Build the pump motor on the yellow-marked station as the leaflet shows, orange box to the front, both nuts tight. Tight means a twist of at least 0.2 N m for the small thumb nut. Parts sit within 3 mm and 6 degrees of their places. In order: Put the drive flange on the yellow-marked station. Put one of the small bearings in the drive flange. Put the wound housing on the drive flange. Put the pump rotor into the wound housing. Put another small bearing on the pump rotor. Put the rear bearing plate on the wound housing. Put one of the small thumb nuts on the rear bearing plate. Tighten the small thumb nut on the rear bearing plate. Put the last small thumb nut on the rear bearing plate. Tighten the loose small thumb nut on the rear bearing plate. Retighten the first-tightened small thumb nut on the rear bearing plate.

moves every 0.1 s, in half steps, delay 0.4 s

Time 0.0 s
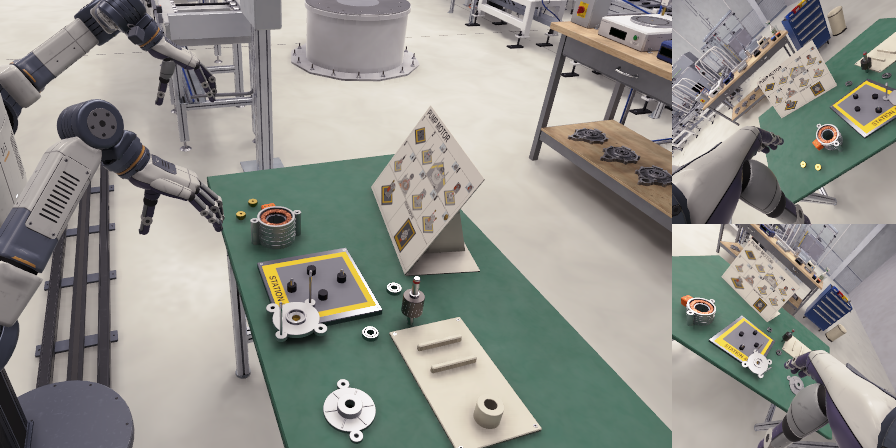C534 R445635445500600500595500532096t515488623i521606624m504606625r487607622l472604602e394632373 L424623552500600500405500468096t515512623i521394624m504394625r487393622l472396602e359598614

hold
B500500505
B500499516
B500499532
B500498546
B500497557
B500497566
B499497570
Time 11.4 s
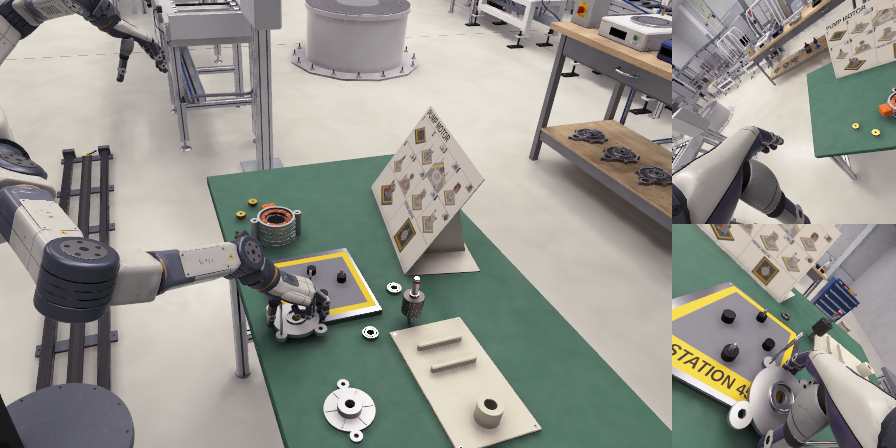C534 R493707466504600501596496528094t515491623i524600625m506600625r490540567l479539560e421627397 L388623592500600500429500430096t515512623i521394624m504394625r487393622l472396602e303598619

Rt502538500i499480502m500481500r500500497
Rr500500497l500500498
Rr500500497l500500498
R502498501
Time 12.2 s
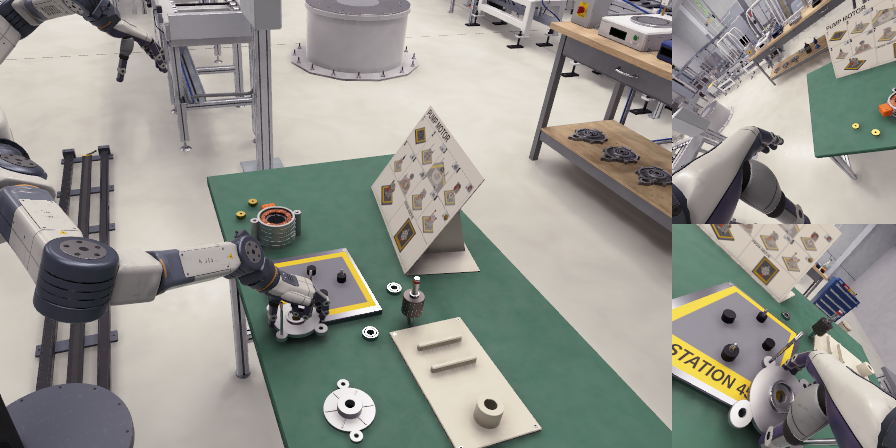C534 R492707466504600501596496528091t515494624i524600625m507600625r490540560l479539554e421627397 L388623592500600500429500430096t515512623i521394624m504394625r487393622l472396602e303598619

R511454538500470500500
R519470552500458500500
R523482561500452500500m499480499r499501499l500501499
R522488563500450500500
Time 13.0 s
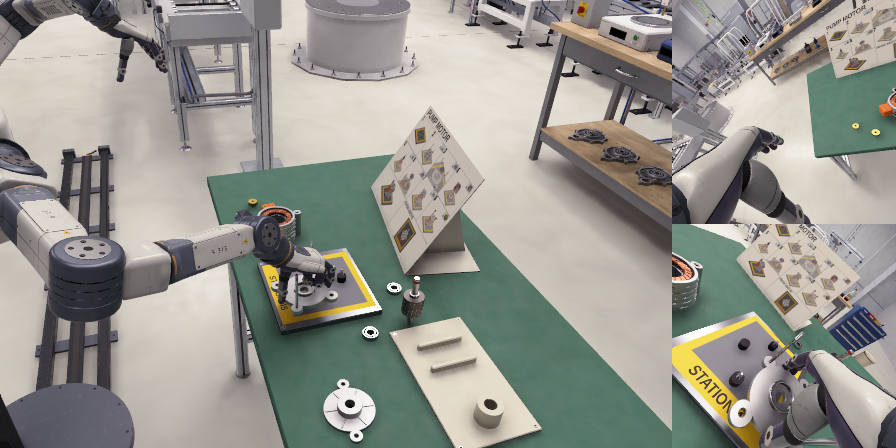C534 R497696477503600502582496556091t515494624i524600625m506600625r490542556l478542551e424628399 L388623592500600500429500430096t515512623i521394624m504394625r487393622l472396602e303598619

R514496544501464498500
R509500533500472500500
R506506522500482500500
R503512511e509502512
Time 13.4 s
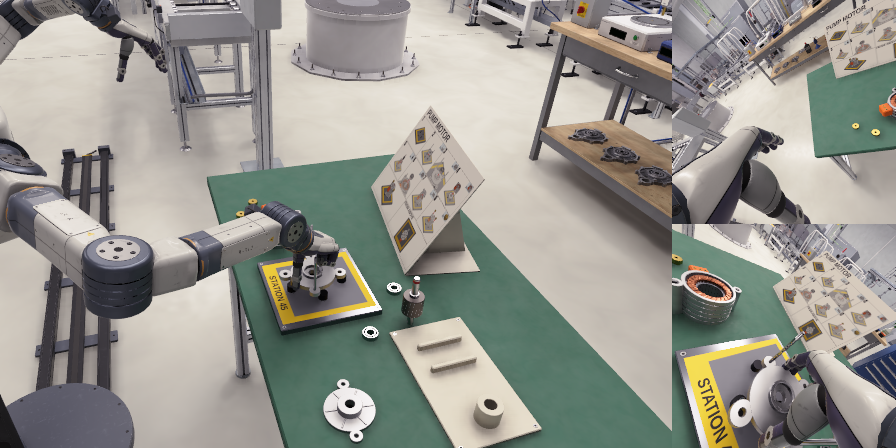C534 R501694489502600503559496580091t516494624i524600625m506600625r490542556l478542551e431633407 L388623592500600500429500430096t515512623i521394624m504394625r487393622l472396602e303598619

R501512503500498500500e503496504
hold
hold
hold
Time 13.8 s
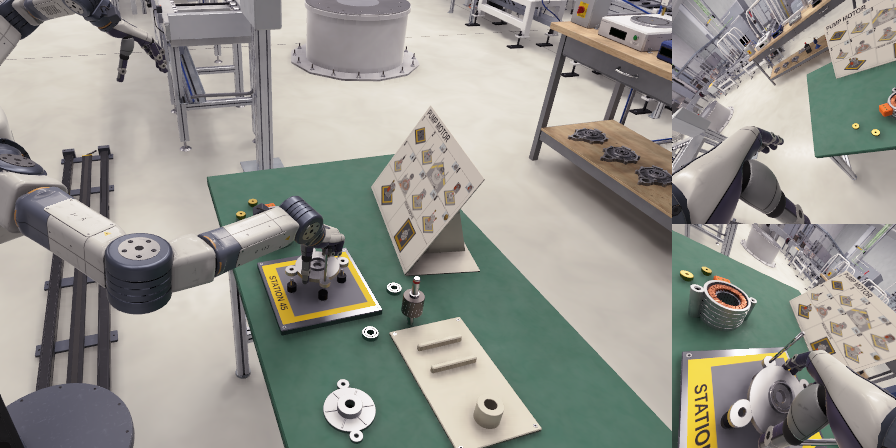C534 R503695496501600504544496589091t516494624i524600625m506600625r490542556l478542551e436637413 L388623592500600500429500430096t515512623i521394624m504394625r487393622l472396602e303598619

hold
R500508500498498499500
R499518497497498501500
R499524497
R501522498
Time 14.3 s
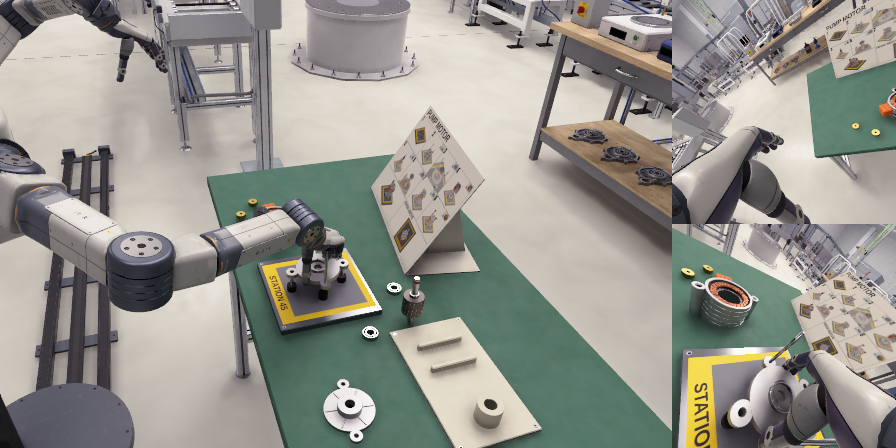C534 R503697496501600504544496590091t516494624i524600625m506600625r490542556l478542551e437636414 L388623592500600500429500430096t515512623i521394624m504394625r487393622l472396602e303598619

R500520500
R500516500
hold
R500502500
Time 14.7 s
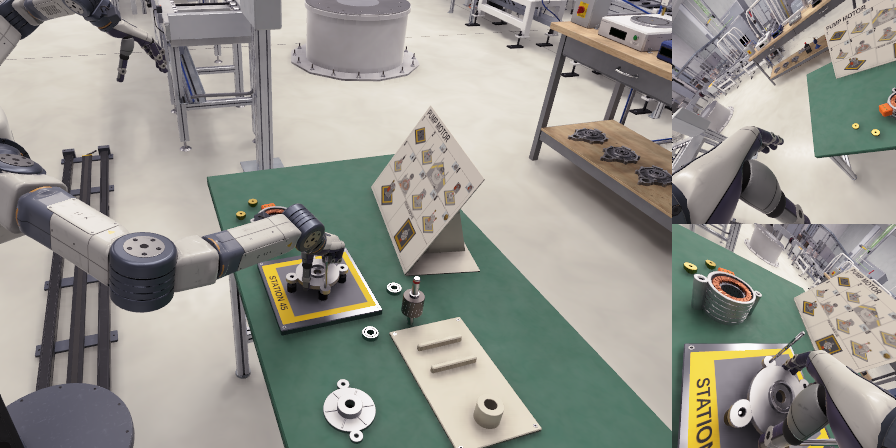C534 R503700495501600503543497590091t516494624i524600625m506600625r490542556l478542551e437637415 L388623592500600500429500430096t515512623i521394624m504394625r487393622l472396602e303598619

hold
hold
R500502500t500519502i499490502m500490501
Rt500501500i500499500m500499500
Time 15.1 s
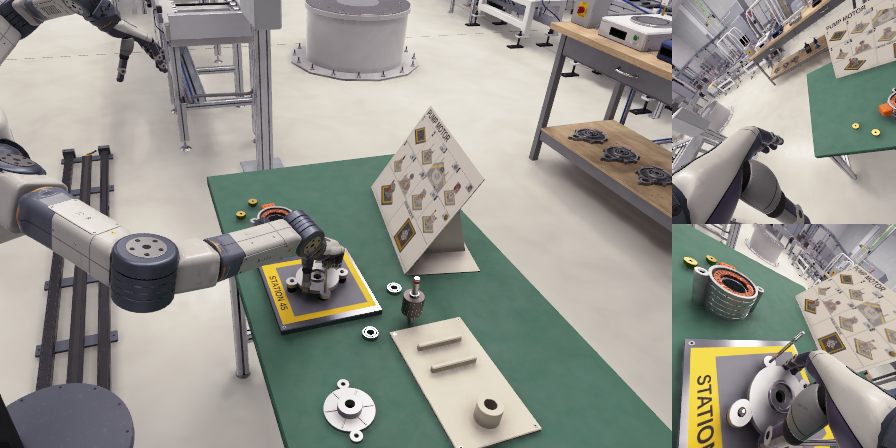C534 R503703496501600503543497590091t516494624i524600625m506600625r490542556l478542551e437638415 L388623592500600500429500430096t515512623i521394624m504394625r487393622l472396602e303598619

Rt500498500i500502500m500502500
Rt500497500i500503500m500504500
Rt500496499i500504499m500506500r500499502l500499501
Ri500503499m500504500r501497503l501497503
Rr500499506l500499504
Rt499500500r500500504l500499503
Rr500500503l501499505
Ri500503499r500500502
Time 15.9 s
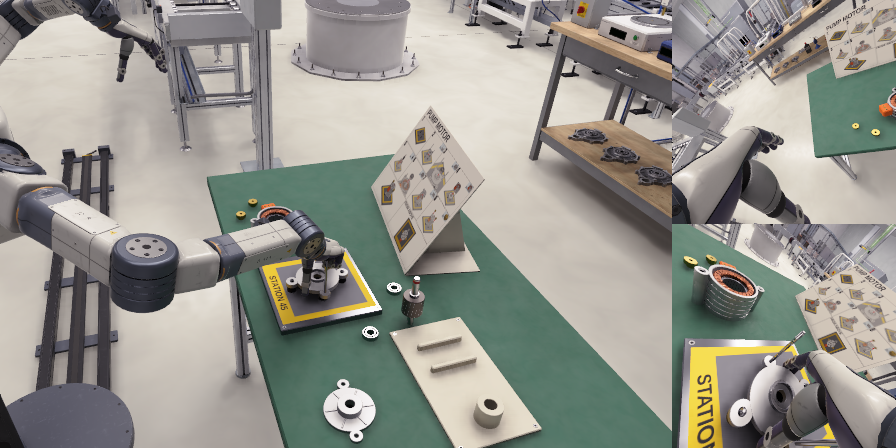C534 R503704496501600503543497590096t516489624i524605625m506605625r490542556l478542551e437638415 L388623592500600500429500430096t515512623i521394624m504394625r487393622l472396602e303598619

Ri500504499r500500502l501500504
Ri500503499r500500502l500500502
R500494500i501500500r500500502
R500486500i500499500r500500502
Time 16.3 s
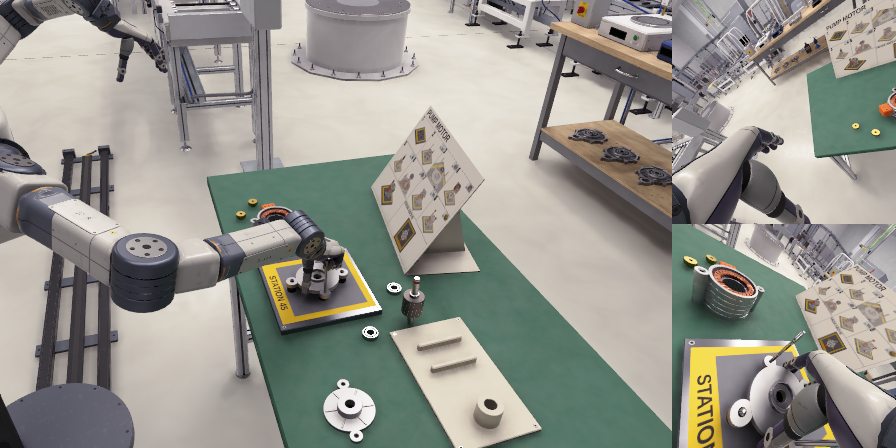C534 R503703496501600503543497590096t515488623i524604625m506606625r490540562l478539556e437638415 L388623592500600500429500430096t515512623i521394624m504394625r487393622l472396602e303598619

R500478500
R498474499
R498480499
R500490500
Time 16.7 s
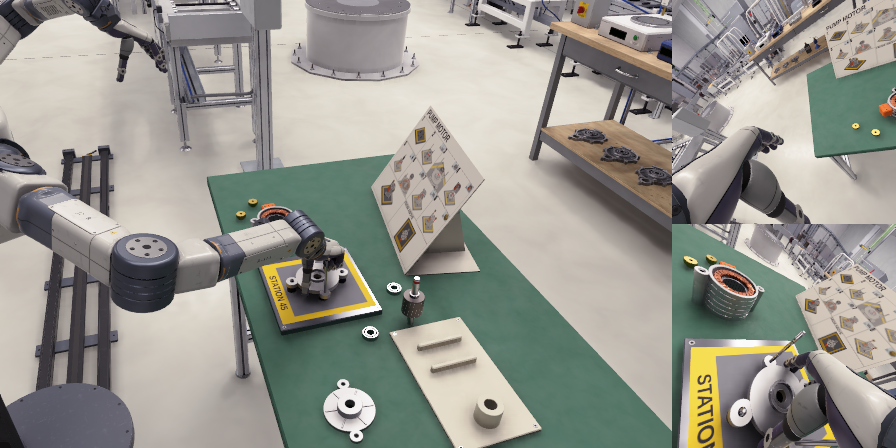C534 R503703496501600503543497590096t515488623i524607624m506606625r490540565l479539560e437638415 L388623592500600500429500430096t515512623i521394624m504394625r487393622l472396602e303598619

hold
hold
hold
R499468502t500505501i500492502m500494500
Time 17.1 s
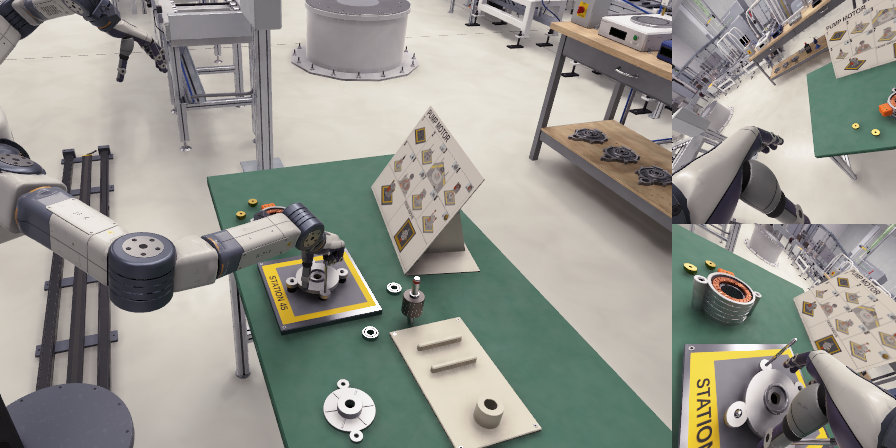C534 R503699495501600503543497590096t515488623i524606624m506606625r490540566l479539560e437637414 L388623592500600500429500430096t515512623i521394624m504394625r487393622l472396602e303598619

R500434500t500512501i500483501m500488500
R501400498500502500500t500512501i500485501m500488500
R504388493500506500500t500512500i500489500m500488500
R521392475500522500500t500512500i500488500m500488500
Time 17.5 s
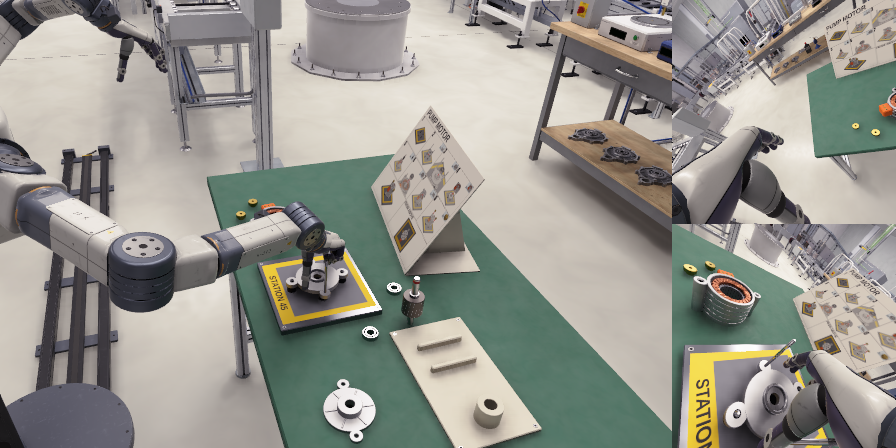C534 R503698495501600502543497590096t515488623i524605624m506606625r490540566l479539560e437637415 L388623592500600500429500430096t515512623i521394624m504394625r487393622l472396602e303598619

R542420450499542502500t500512500i500488500m500488500
R558466432499558502500t500512500i500496500m500488500
R565512424498566503500t500504500i500497500m500495500
R568536419497570501500t500503500i500498500m500496500
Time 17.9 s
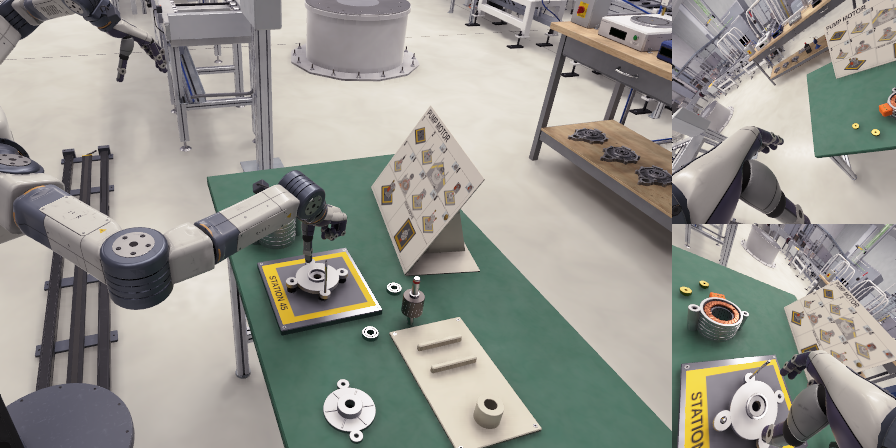C534 R503678495502600503546497589070t515504624i524587626m506590625r490540566l479539560e436634413 L388623592500600500429500430096t515512623i521394624m504394625r487393622l472396602e303598619

R568544419497570501500i500498500
R569550417497570501500t500510499i500495499m500494499r500500498l500500498
R564558421499568502500t500503500i500497500m500498500r499500500l501500500
R555578434497558501500t500499500i500501500m500501500r500500501
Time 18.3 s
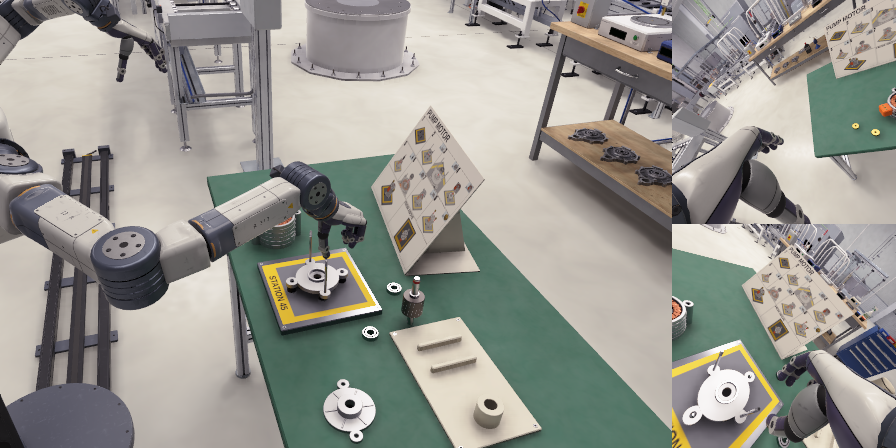C534 R515674481500600501577499563048t515515625i524578626m506578625r490540566l479539560e435633411 L388623592500600500429500430096t515512623i521394624m504394625r487393622l472396602e303598619

R541592452498542499500l500500501e516512520
R523588476498522499500t500498500i500502500
R508570490
R500552500
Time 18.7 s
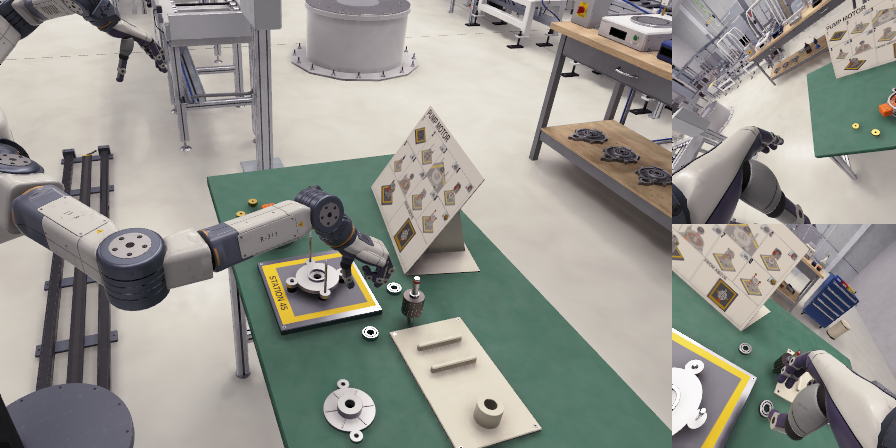C534 R528684465499600501598500521039t515520624i524574625m506574625r490540565l479539559e435634412 L388623592500600500429500430096t515512623i521394624m504394625r487393622l472396602e303598619

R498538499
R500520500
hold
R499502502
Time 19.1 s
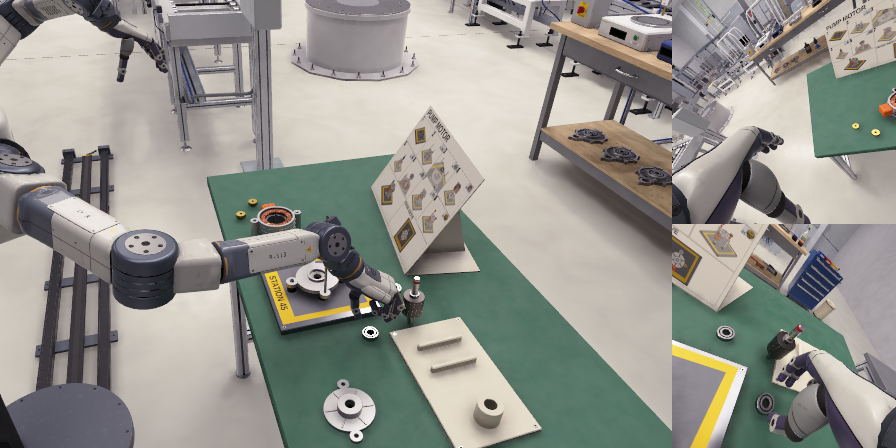C534 R532700460499600500600501507044t515517624i524576625m506577625r490540566l479539560e438637416 L388623592500600500429500430096t515512623i521394624m504394625r487393622l472396602e303598619

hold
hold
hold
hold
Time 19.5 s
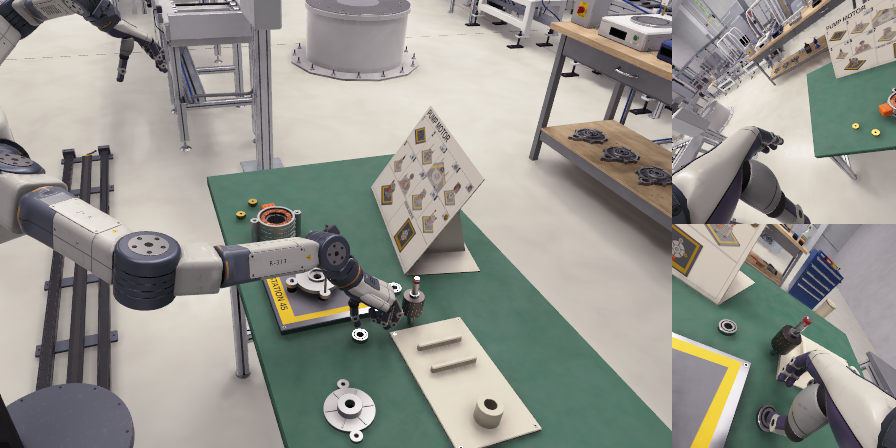C534 R532703460500600500600500507044t515517624i524576625m506577625r490540566l479539560e438638416 L388623592500600500429500430096t515512623i521394624m504394625r487393622l472396602e303598619

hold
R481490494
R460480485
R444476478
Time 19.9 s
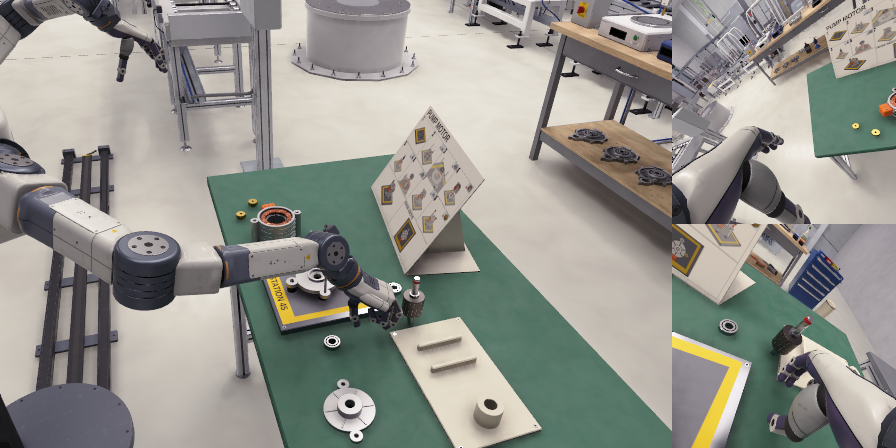C534 R532703460500600500600500507044t515517624i524576625m506577625r490540566l479539560e438638416 L388623592500600500429500430096t515512623i521394624m504394625r487393622l472396602e303598619

R439478478
R452494483
R467512489
R484524496
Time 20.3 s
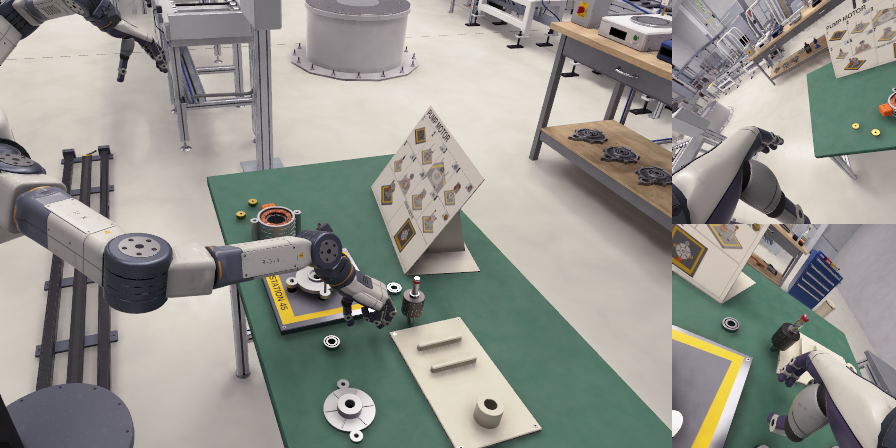C534 R527701459500600500600500507044t515517624i524576625m506577625r490540566l479539560e436636413 L388623592500600500429500430096t515512623i521394624m504394625r487393622l472396602e303598619

R495524497
R500516500
hold
hold
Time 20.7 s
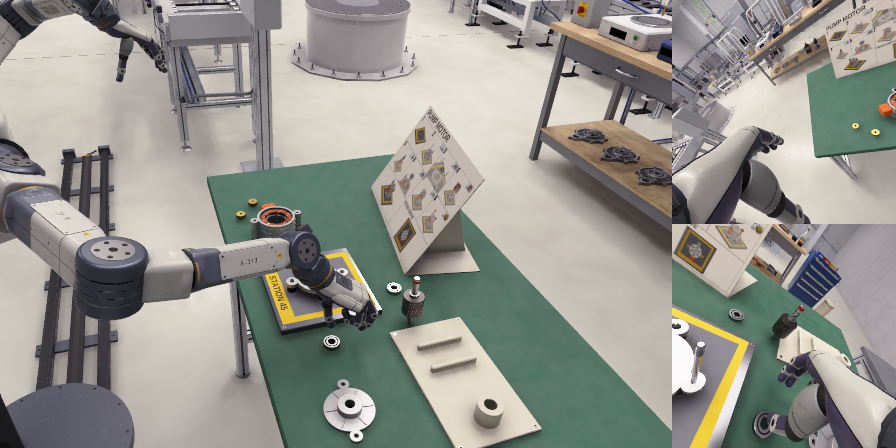C534 R518701455500600500600500507044t515517624i524576625m506577625r490540566l479539560e430632405 L388623592500600500429500430096t515512623i521394624m504394625r487393622l472396602e303598619

hold
hold
R485484494
R469472490
R466480488
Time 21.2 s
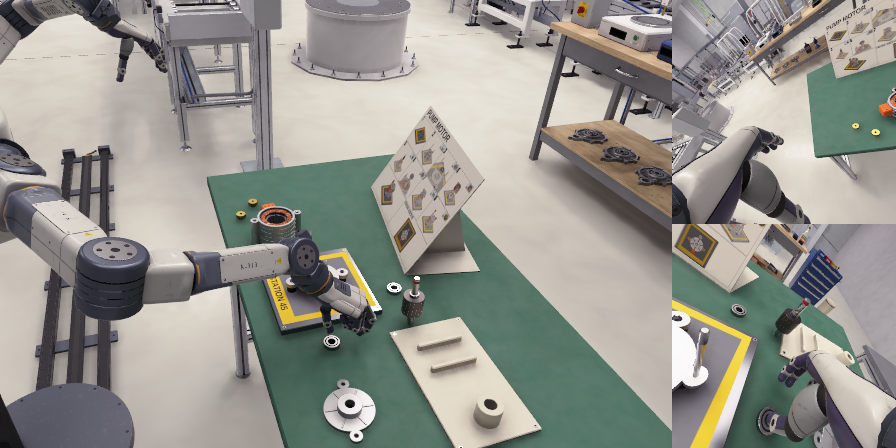C534 R518703455500600500600500507044t515517624i524576625m506577625r490540566l479539560e430633405 L388623592500600500429500430096t515512623i521394624m504394625r487393622l472396602e303598619

R474500490
R485518494
R497522498
R500516500
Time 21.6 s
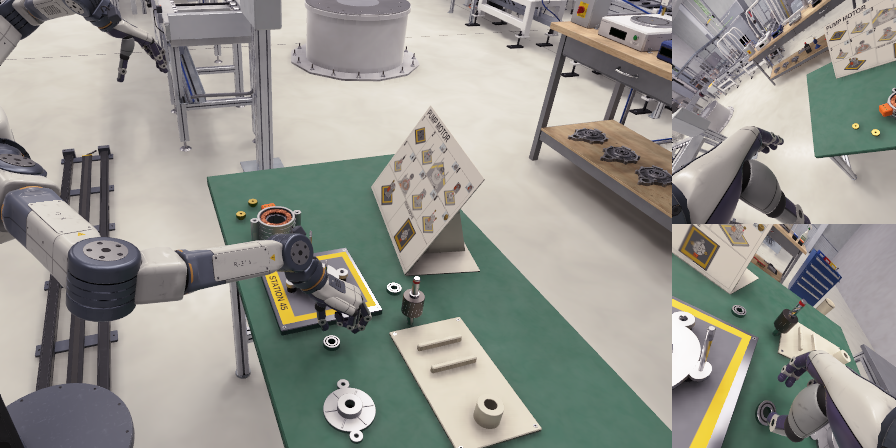C534 R514700454500600500600500507044t515517624i524576625m506577625r490540566l479539560e427631402 L388623592500600500429500430096t515512623i521394624m504394625r487393622l472396602e303598619

hold
hold
hold
hold
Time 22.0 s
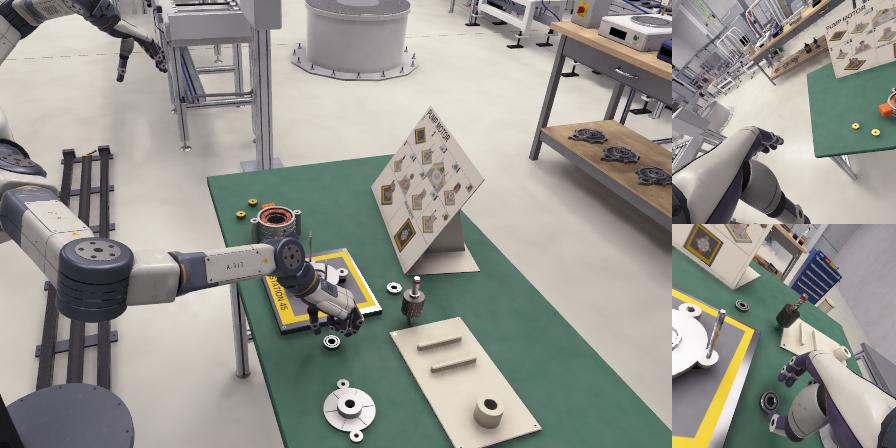C534 R512703453500600500600500507044t515517624i524576625m506577625r490540566l479539560e425630401 L388623592500600500429500430096t515512623i521394624m504394625r487393622l472396602e303598619

hold
R501516498
R501528498
R501532498
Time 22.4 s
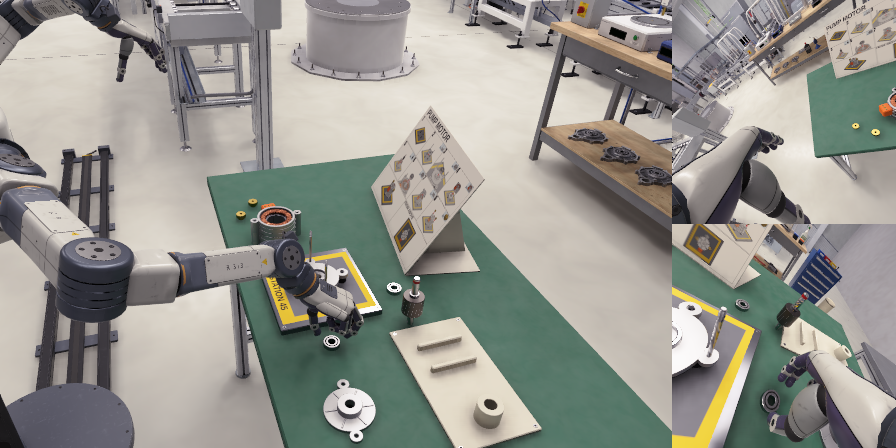C534 R511703453500600500600500507044t515517624i524576625m506577625r490540566l479539560e426630401 L388623592500600500429500430096t515512623i521394624m504394625r487393622l472396602e303598619

R500526500
R500520500
R500514500
R500508500
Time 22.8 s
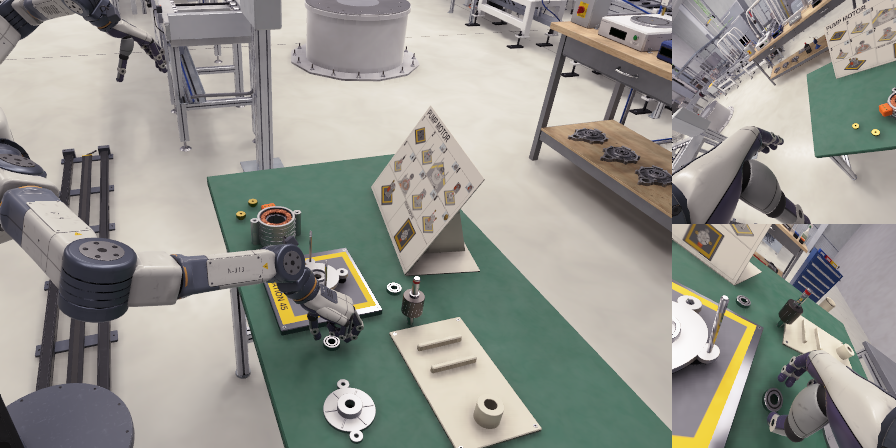C534 R512707453500600500600500507044t515517624i524576625m506577625r490540566l479539560e426630401 L388623592500600500429500430096t515512623i521394624m504394625r487393622l472396602e303598619

hold
hold
hold
hold
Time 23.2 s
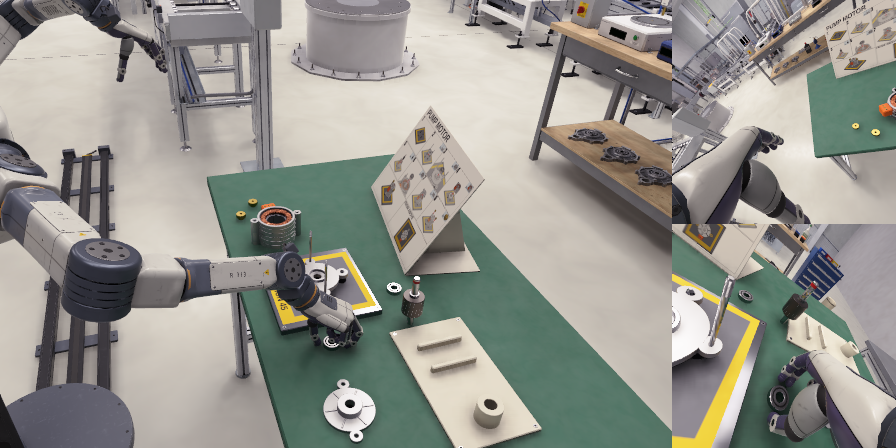C534 R512710453500600500600500507044t515517624i524576625m506577625r490540566l479539560e427631402 L388623592500600500429500430096t515512623i521394624m504394625r487393622l472396602e303598619

Rt500512500i500488500m500488500
hold
Rt500508500i500492500m500492500
Rt500504499i500500499m500500499r500500499l500500499
Rt501509497i499498498m500499498r500500497l501500498
Rt501512497i499496499m500497498l501500497
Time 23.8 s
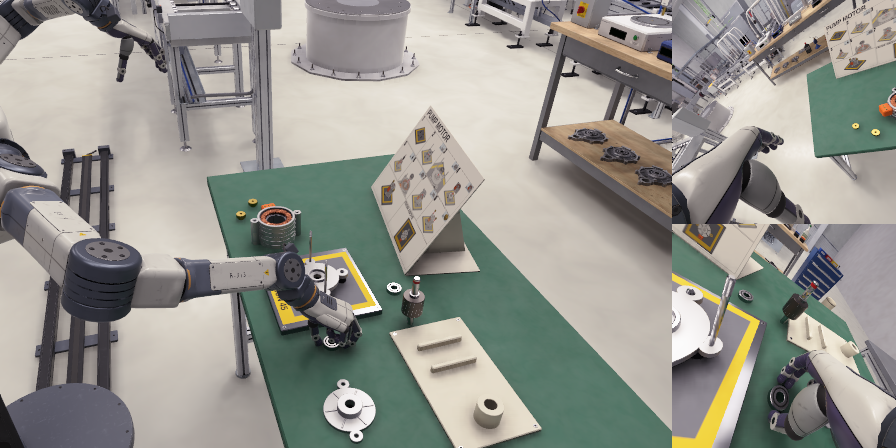C534 R512710453500600500600500507033t515523625i524571626m506570625r490540566l479539560e427631402 L388623592500600500429500430096t515512623i521394624m504394625r487393622l472396602e303598619

R500492500t501510497r500500497
R500476500t501510498i499494499m500494499r500500497l501500497
R503452499r500500497
R500430500r500500497l501501498
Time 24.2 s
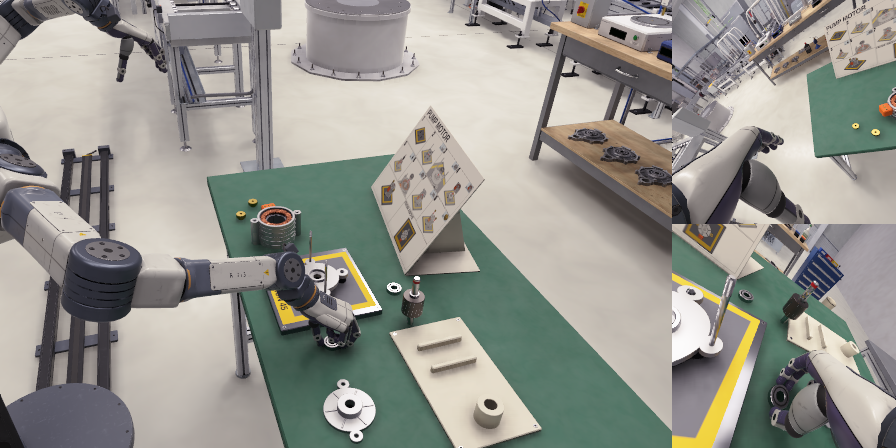C534 R512710453500600500600500507030t515525624i524570625m506569625r490540564l479539558e427631402 L388623592500600500429500430096t515512623i521394624m504394625r487393622l472396602e303598619

R498410503m500495498r500500497l500500498
R499392506t500507499i500496499m500497499l500500498
R497388521500492500500r500501498l500501498
R491394545500484500500
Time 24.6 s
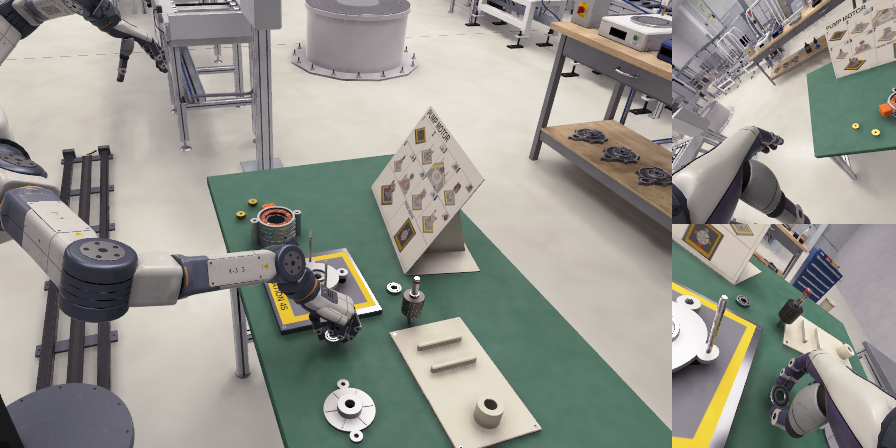C534 R512704453500600500600500507029t515525624i524569625m506569625r490540561l479539555e426630401 L388623592500600500429500430096t515512623i521394624m504394625r487393622l472396602e303598619

R485414572500474500500l500501499
R479438596500466500500r499501499l500501499
R478462609499462502500
R476476617499460502500
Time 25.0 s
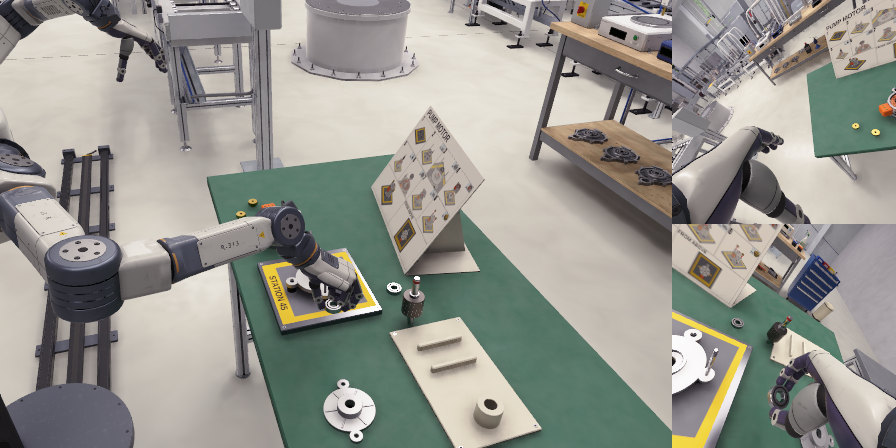C534 R511684455500600500600500510029t515525624i524569625m506569625r491540558l479540552e424628399 L388623592500600500429500430096t515512623i521394624m504394625r487393622l472396602e303598619

R476494617502460501500r500502499
R477518611502460501500
R481552588500468500500e530514537
R490586551500482500500
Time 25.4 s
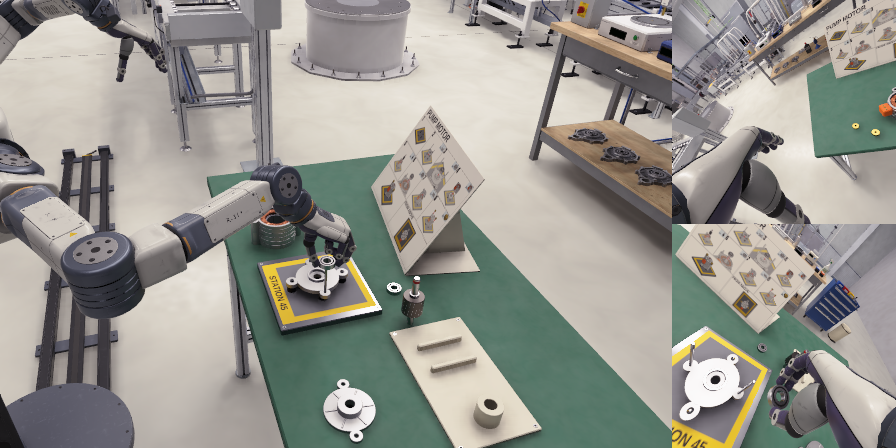C534 R507672474500600499595500532029t515525624i524569625m506569625r490541557l479541551e428630403 L388623592500600500429500430096t515512623i521394624m504394625r487393622l472396602e303598619

R496594520
R497586505502498501500t501509498
R498562499t501511497i499495499m500496498l500501500
R500544500t500508499i499497500m500497499
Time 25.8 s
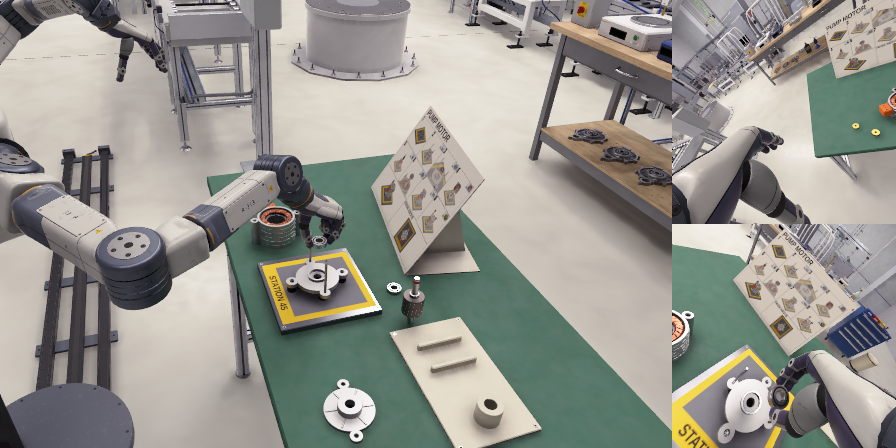C534 R503678494500600499584501554029t515525624i524569625m506569625r490543556l479541551e435634412 L388623592500600500429500430096t515512623i521394624m504394625r487393622l472396602e303598619

R500530500t500507499
Ri499496499
hold
hold
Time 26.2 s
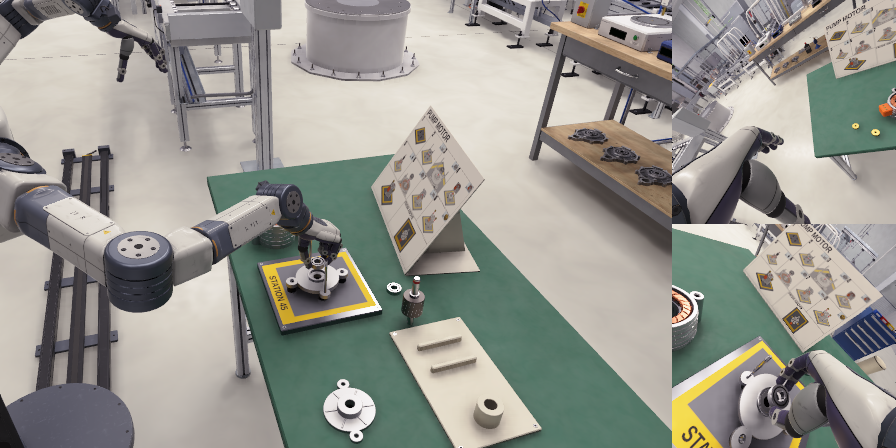C534 R502693496499600500583501556029t515525624i524569625m506569625r490543556l478542551e436636414 L388623592500600500429500430096t515512623i521394624m504394625r487393622l472396602e303598619

hold
hold
R501506498
R502512497
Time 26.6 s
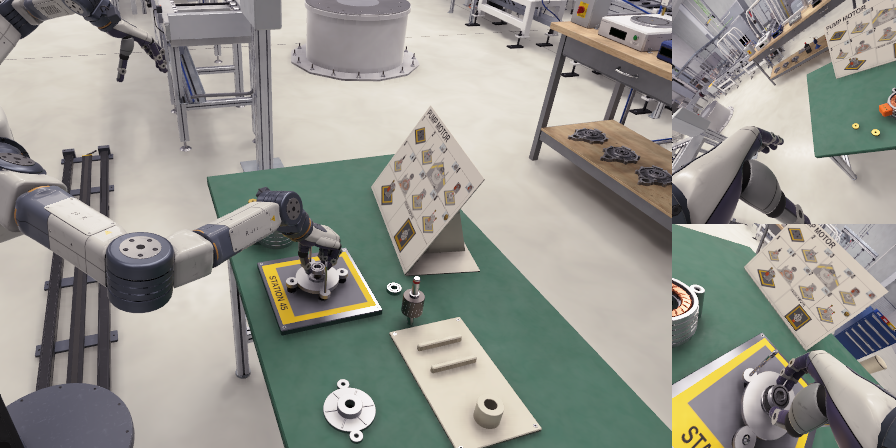C534 R502696496499600500583501556029t515525624i523569625m506569625r490543556l478542551e436637414 L388623592500600500429500430096t515512623i521394624m504394625r487393622l472396602e303598619

R500516496
R500512500
R500506500
hold
hold
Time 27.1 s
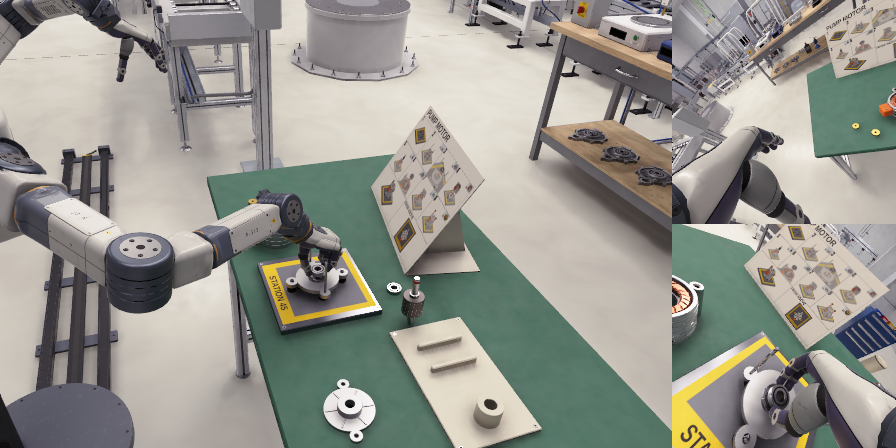C534 R503698495499600500583501556029t515525624i523569625m506569625r490543556l478542551e436637414 L388623592500600500429500430096t515512623i521394624m504394625r487393622l472396602e303598619

Rt500506499i500497500m500498500
Rt500502500i500499500m500499500
Rt500499500i500501500m500501500
Rt500497500i500503500m500503500
Rt500495500i500505500m500506500
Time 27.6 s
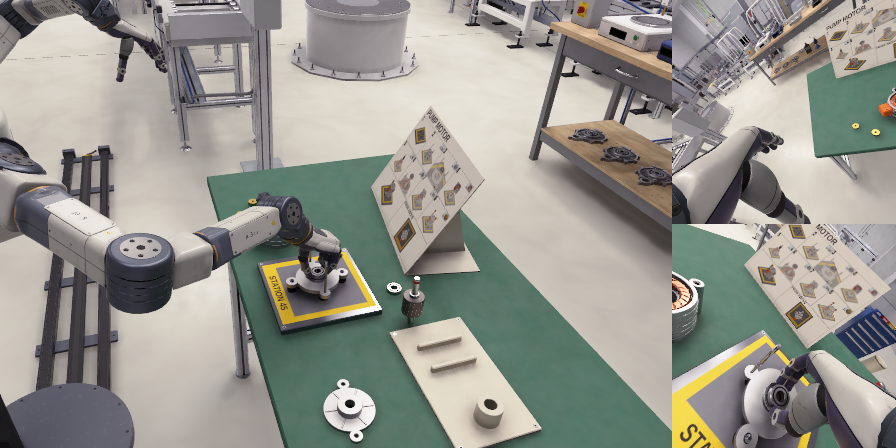C534 R503699495500600500583500556029t515525625i523569625m506569625r490543556l478542551e436637414 L388623592500600500429500430096t515512623i521394624m504394625r487393622l472396602e303598619

Rt500494500i500505500m500507501r500498503l501498502
Rt500497500i500502500m500507501r500499503l500499503
Ri500501500m500503501r500498506l501498505
Rm500499500r500500504l500499503
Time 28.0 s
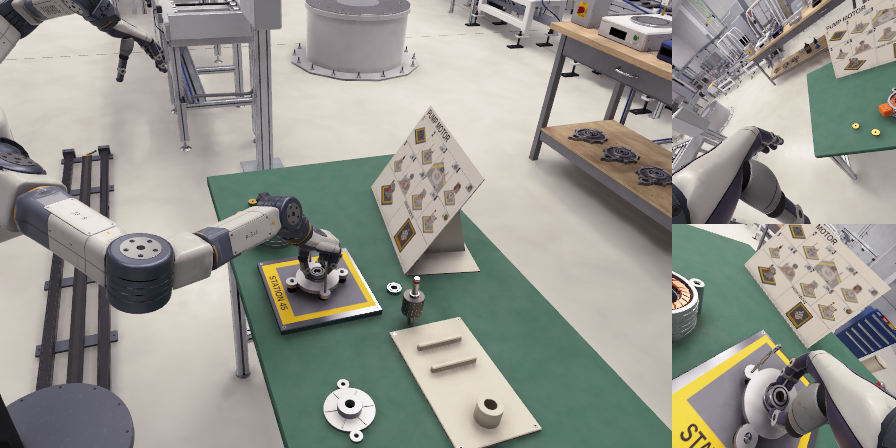C534 R503699495500600500583500556033t515523625i524571625m506569625r490543556l478542551e436637414 L388623592500600500429500430096t515512623i521394624m504394625r487393622l472396602e303598619

R499486502r500500504
R499472502r500500502l500500502
R500464500r500500502
R501468498r500500502
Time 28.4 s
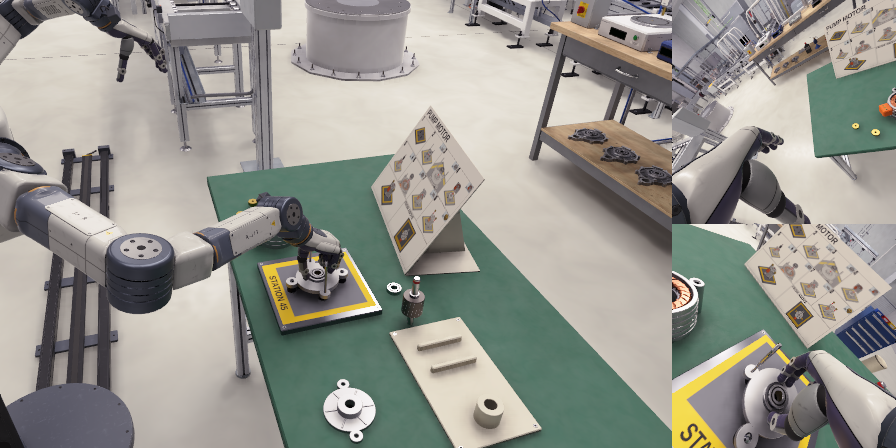C534 R503699495499600500583501556043t515518625i524575626m506577626r490541560l478540554e436637414 L388623592500600500429500430096t515512623i521394624m504394625r487393622l472396602e303598619

R501480498l500500502
Rr500499501
R500498500r500499501
hold
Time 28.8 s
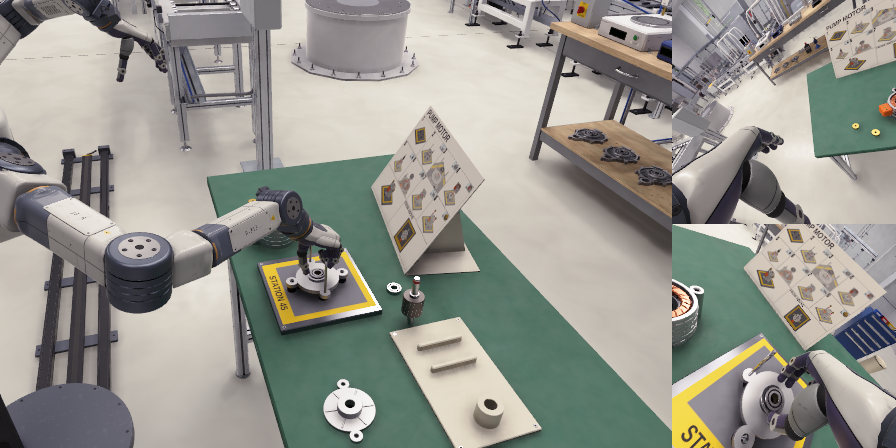C534 R502695495499600500583501556042t515518625i524575626m506575625r490541564l478540557e436636413 L388623592500600500429500430096t515512623i521394624m504394625r487393622l472396602e303598619

hold
Rt500499500i500502500
Rt500493501i500509502m500505501r500499505l501499501
Rt500482501i499518502m499515502r499501525l502497513
Rt500475499i498525499m498523501r496527550l499509538
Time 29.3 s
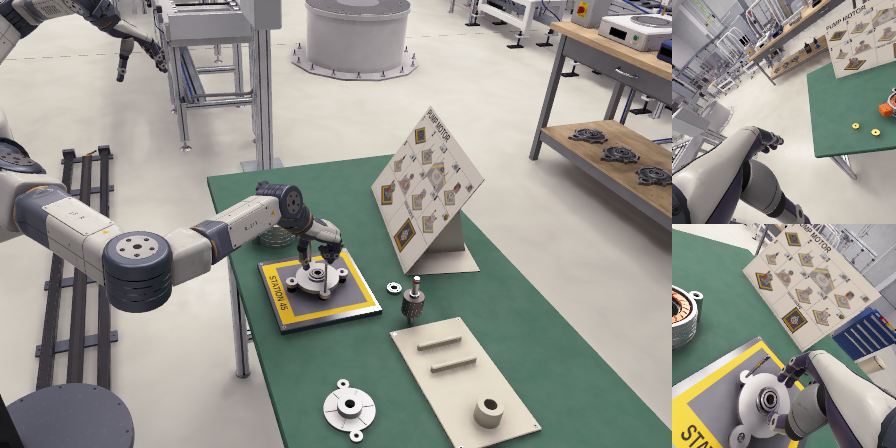C534 R503692495499600500583501556042t515518625i524575626m506575625r490540566l478540559e436636413 L388623592500600500429500430096t515512623i521394624m504394625r487393622l472396602e303598619

Rt501478497i497517497m498522499r497558548l493541546
Ri498511497m499516498r499557526l491562528
Rr501539504l494547506
Rr501517498l499526493
Rl501511495
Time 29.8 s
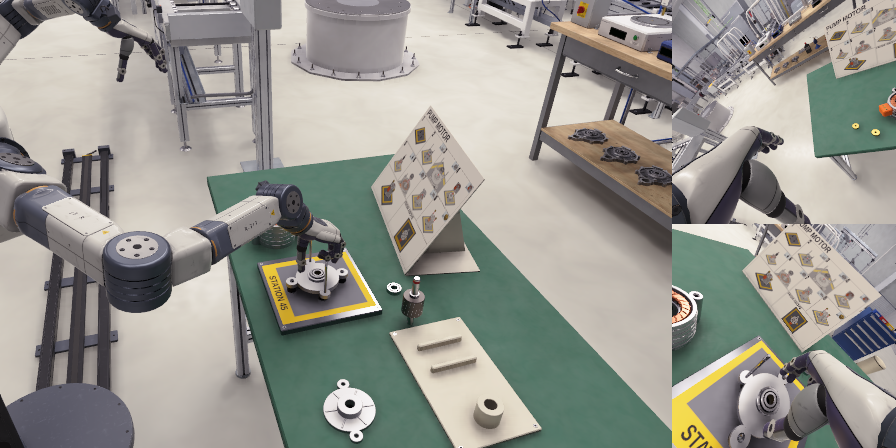C534 R503692495499600500583501556077t515501626i523595627m505590627r489543597l480537578e436636413 L388623592500600500429500430096t515512623i521394624m504394625r487393622l472396602e303598619

hold
hold
hold
R494478515500506500500
